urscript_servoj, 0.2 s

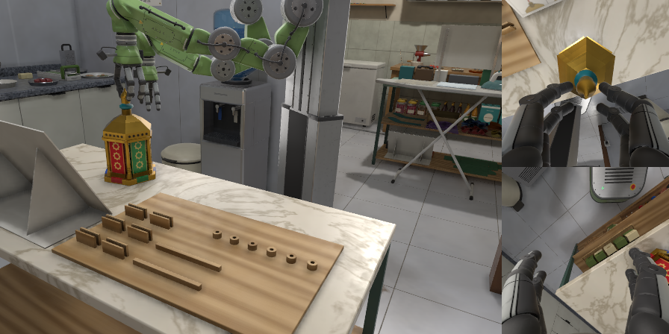R joints 13 -23 78 63 107 162 4, 451 -285 1000, 0 0 -100, 0 100 0, 126, tips 18 -74 147, 18 74 147, -18 74 147, -18 -74 147. L joints -23 20 74 20 118 150 -114, 559 -4 1090, 0 0 -100, 27 -96 0, 37, tips 19 27 146, 18 -26 146, -18 -26 147, -18 26 146. Torso joints 778. Base. Camera 729 1246 1315, -40 -84 -35, -91 42 3
servoj([0.2310, -0.4071, 1.3695, 1.0914, 1.8746, 2.8307, 0.0729]) # right
rq_move(0) # right
set_thumb([0.018, -0.074, 0.147]) # right
set_index([0.018, 0.074, 0.147]) # right
set_middle([-0.018, 0.074, 0.147]) # right
set_ring([-0.018, -0.074, 0.147]) # right
servoj([-0.3978, 0.3531, 1.2846, 0.3474, 2.0553, 2.6262, -1.9880]) # left
rq_move(180) # left
set_thumb([0.019, 0.027, 0.146]) # left
set_index([0.018, -0.026, 0.146]) # left
set_middle([-0.018, -0.026, 0.147]) # left
set_ring([-0.018, 0.026, 0.146]) # left
set_torso([0.778])
set_base([0.000, 0.000, 0.0000])

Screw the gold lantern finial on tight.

servoj([0.2310, -0.4217, 1.4001, 1.0625, 1.9163, 2.7859, 0.1144]) # right
servoj([-0.4098, 0.4058, 1.1543, 0.4592, 1.9713, 2.7219, -1.5420]) # left
set_index([0.018, -0.027, 0.146]) # left
set_base([0.000, 0.000, 0.0003])
